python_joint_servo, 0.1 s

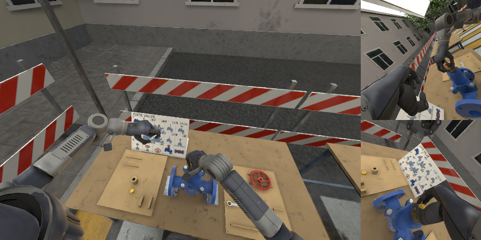R joints 36 24 -80 104 15 -70 17, 427 10 1014, 0 1 -100, 83 56 0, 6, tips 34 47 116, 23 65 124, 4 71 125, -10 43 56, -22 42 51. L joints 75 60 -89 88 120 -60 -74, 479 204 1121, 17 -42 -89, -33 83 -46, 13, tips 18 -27 107, 17 -67 107, 6 -43 74, -10 -40 66, -22 -39 59. Torso joints 776. Base. Camera 116 21 1640, 70 11 -70, 17 -99 0
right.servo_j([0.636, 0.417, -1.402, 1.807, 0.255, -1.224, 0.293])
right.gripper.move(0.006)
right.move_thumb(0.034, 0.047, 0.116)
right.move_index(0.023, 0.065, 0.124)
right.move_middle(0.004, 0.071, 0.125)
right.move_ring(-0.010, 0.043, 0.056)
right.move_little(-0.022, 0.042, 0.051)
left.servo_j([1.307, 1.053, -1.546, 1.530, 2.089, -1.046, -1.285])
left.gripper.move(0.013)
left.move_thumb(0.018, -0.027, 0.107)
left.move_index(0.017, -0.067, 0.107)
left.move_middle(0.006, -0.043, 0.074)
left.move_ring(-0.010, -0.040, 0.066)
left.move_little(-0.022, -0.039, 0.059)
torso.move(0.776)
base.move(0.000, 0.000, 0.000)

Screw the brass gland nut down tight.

right.servo_j([0.604, 0.428, -1.384, 1.804, 0.249, -1.241, 0.309])
right.gripper.move(0.000)
right.move_thumb(0.032, 0.047, 0.116)
right.move_index(0.023, 0.064, 0.123)
right.move_middle(0.005, 0.070, 0.124)
right.move_ring(-0.011, 0.042, 0.056)
left.servo_j([1.307, 1.053, -1.547, 1.531, 2.088, -1.044, -1.284])
left.move_ring(-0.010, -0.040, 0.065)
base.move(0.000, 0.000, -0.001)
